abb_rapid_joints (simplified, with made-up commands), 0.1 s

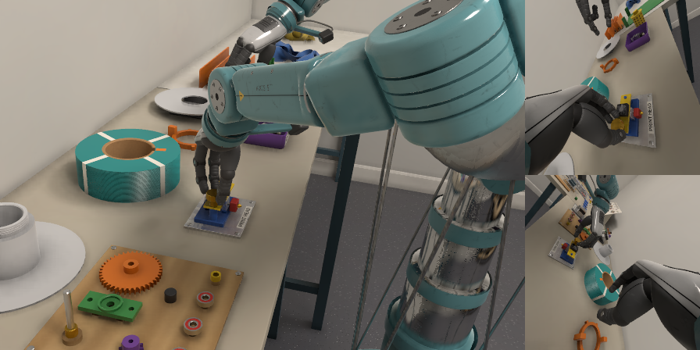R joints 19 70 -50 126 26 -30 20, 400 -239 162, 32 0 -95, 66 71 23, 23, tips 15 20 125, 16 73 126, 6 44 74. L joints 61 25 -94 85 65 -34 -5, 438 19 67, 0 1 -100, -38 93 1, 24, tips 15 -28 124, 21 -67 125, 4 -67 126. Torso joints 418. Base. Camera 446 686 450, -10 -88 -46, -99 7 9
T_ROB_R: MoveAbsJ [19.3,70.3,-49.9,125.6,25.5,-29.6,20.4], v10, fine, tool0;
T_ROB_R: g_MoveTo 23.1;
T_ROB_R: Set_thumb [15.0,20.3,124.6];
T_ROB_R: Set_index [15.6,73.1,125.7];
T_ROB_R: Set_middle [5.8,43.6,74.3];
T_ROB_L: MoveAbsJ [61.3,25.4,-93.7,84.5,64.8,-34.4,-4.8], v10, fine, tool0;
T_ROB_L: g_MoveTo 24.4;
T_ROB_L: Set_thumb [15.4,-27.8,124.4];
T_ROB_L: Set_index [21.4,-66.9,125.5];
T_ROB_L: Set_middle [3.7,-67.4,125.7];
Set_torso [418.0];
Set_base [0.0,0.0,0.0];

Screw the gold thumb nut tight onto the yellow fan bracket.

T_ROB_R: g_MoveTo 23.0;
T_ROB_R: Set_thumb [15.7,20.5,124.6];
T_ROB_R: Set_index [15.4,73.1,125.7];
T_ROB_R: Set_middle [5.7,43.7,74.5];
T_ROB_L: MoveAbsJ [53.0,25.7,-85.6,91.5,35.5,-44.8,29.9], v400, fine, tool0;
T_ROB_L: g_MoveTo 25.3;
T_ROB_L: Set_thumb [15.4,-26.8,124.4];
T_ROB_L: Set_index [21.4,-67.1,125.5];
Set_base [0.0,0.1,0.0];
